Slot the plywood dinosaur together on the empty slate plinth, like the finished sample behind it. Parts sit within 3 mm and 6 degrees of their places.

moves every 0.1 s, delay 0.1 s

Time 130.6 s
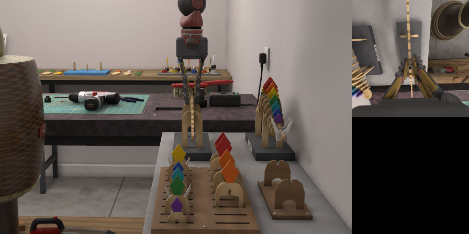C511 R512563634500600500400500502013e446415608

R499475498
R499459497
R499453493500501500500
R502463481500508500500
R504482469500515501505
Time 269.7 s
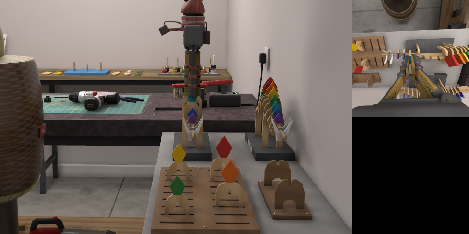C511 R512553607499600500502500600005e442406592

R499499497
hold
R499498498
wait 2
R499500499
R499502499
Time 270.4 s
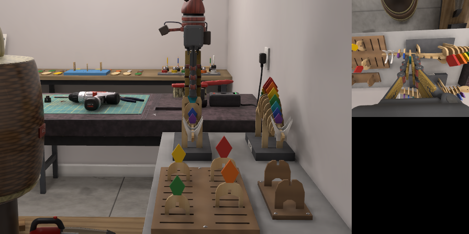C511 R512553607499600500502500600005e442407592

R499504498
R499505498
R498505499
R498504499
R499504499
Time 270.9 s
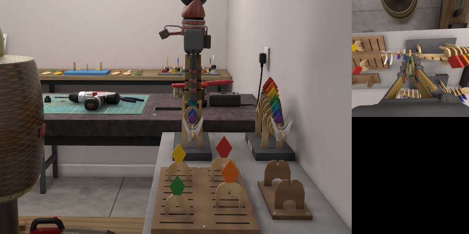C511 R512557607499600500502500600005e443408592

R499505499
R499505499
R499504499
R499502499
hold
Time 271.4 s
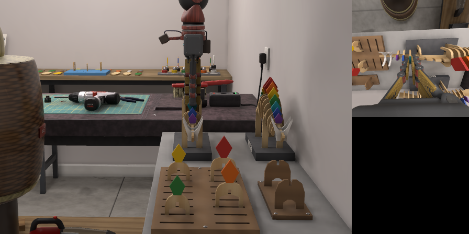C511 R512559607499600500502500600005e445410592

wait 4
R498498499
hold
hold
R499498499
hold
R499499499
R499501499
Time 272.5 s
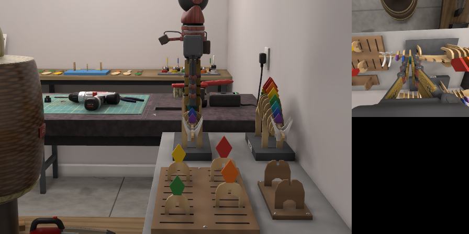C511 R511560607500600500502500600005e445410592

R499502499499500500510
R499501499499500500507
hold
Re509497501
Re509497501
